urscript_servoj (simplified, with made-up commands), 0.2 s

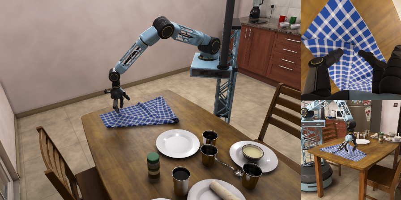R joints -53 61 -22 79 26 46 112, 670 501 68, 0 -1 -100, 0 -100 1, 44, tips 0 -35 176, 30 124 158, 0 33 178, -30 124 157. Torso joints 540. Camera 0 1835 968, 26 -83 -50, -96 -27 -5
servoj([-0.9239, 1.0592, -0.3856, 1.3769, 0.4613, 0.8055, 1.9611])
rq_move(181)
set_thumb([0.000, -0.035, 0.176])
set_index([0.030, 0.124, 0.158])
set_middle([0.000, 0.033, 0.178])
set_ring([-0.030, 0.124, 0.157])
set_torso([0.540])

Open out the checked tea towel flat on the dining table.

servoj([-0.9226, 1.0585, -0.3846, 1.3778, 0.4607, 0.8045, 1.9584])
rq_move(184)
set_thumb([0.000, -0.034, 0.176])
set_index([0.030, 0.125, 0.157])
set_middle([0.000, 0.032, 0.179])
set_ring([-0.030, 0.125, 0.157])
